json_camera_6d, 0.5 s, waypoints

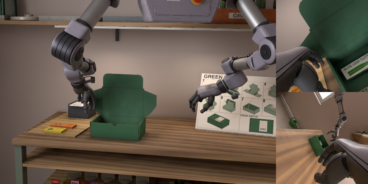R 273 80 1630, -31 80 51, -95 -23 -21, 26, tips 15 26 124, 22 67 125, 5 67 125, -11 40 66, -27 38 60. L -226 80 1669, 9 98 15, -20 17 -97, 68, tips 15 -6 124, 24 -88 125, 5 -88 125, -11 -40 66, -27 -38 59. Base. Camera 495, 2 -98 -18
{"right": {"position": [0.273, 0.080, 1.630], "rotation": [0.050, 0.548, -0.835, -0.950, -0.232, -0.209], "gripper": 0.026, "thumb": [0.015, 0.026, 0.124], "index": [0.022, 0.067, 0.125], "middle": [0.005, 0.067, 0.125], "ring": [-0.011, 0.040, 0.066], "little": [-0.027, 0.038, 0.060]}, "left": {"position": [-0.226, 0.080, 1.669], "rotation": [0.976, -0.052, -0.210, -0.199, 0.168, -0.965], "gripper": 0.068, "thumb": [0.015, -0.006, 0.124], "index": [0.024, -0.088, 0.125], "middle": [0.005, -0.088, 0.125], "ring": [-0.011, -0.040, 0.066], "little": [-0.027, -0.038, 0.059]}, "base": [0.000, 0.000, 0.000]}

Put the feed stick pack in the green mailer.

{"right": {"position": [0.273, 0.080, 1.630], "rotation": [0.050, 0.548, -0.835, -0.950, -0.230, -0.209], "gripper": 0.026, "thumb": [0.015, 0.027, 0.124], "index": [0.022, 0.067, 0.125], "middle": [0.005, 0.067, 0.126], "ring": [-0.011, 0.040, 0.067], "little": [-0.027, 0.038, 0.060]}, "left": {"position": [-0.332, 0.088, 1.718], "rotation": [0.969, -0.045, -0.242, -0.232, 0.163, -0.959], "gripper": 0.068, "thumb": [0.015, -0.006, 0.124], "index": [0.025, -0.088, 0.125], "middle": [0.005, -0.088, 0.125], "ring": [-0.012, -0.040, 0.065], "little": [-0.027, -0.038, 0.059]}, "base": [0.000, 0.000, 0.000]}
